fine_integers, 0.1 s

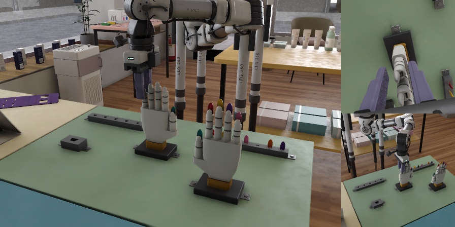R 777 65 179, 0 1 -100, -100 -6 0, 29. Base. Camera 1477 521 459, -82 -44 -38, -47 88 -1
77715,6520,17890,-22794,21526,151,2937,0,0,0

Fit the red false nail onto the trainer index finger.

78217,7051,22289,-22814,21527,198,2937,-11,7,1
